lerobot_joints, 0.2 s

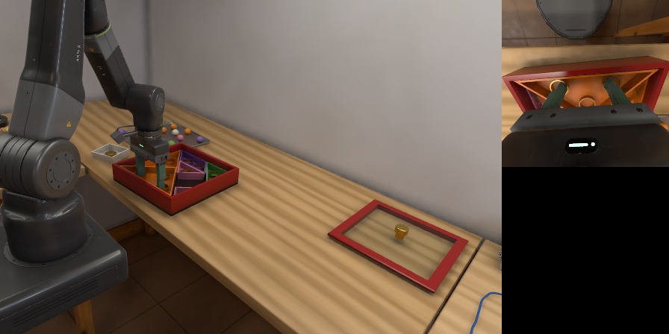R joints -28 29 122 -1 30 24, 355 81 44, 0 -1 -100, -8 100 -1, 77. Torso joints 485. Base. Camera -121 -704 538, 67 59 -44, 69 -72 9
{"j1.pos": -27.9, "j2.pos": 28.9, "j3.pos": 121.7, "j4.pos": -0.8, "j5.pos": 29.5, "j6.pos": 24.2, "grip.pos": 70, "t1.pos": 484.7, "forward.pos": 0.0, "left.pos": 0.0, "turn_left.pos": 0.0}

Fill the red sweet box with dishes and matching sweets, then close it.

{"j1.pos": -27.8, "j2.pos": 30.9, "j3.pos": 122.1, "j4.pos": -0.9, "j5.pos": 26.9, "j6.pos": 24.2, "grip.pos": 68, "t1.pos": 484.8, "forward.pos": 0.0, "left.pos": -0.1, "turn_left.pos": 0.0}
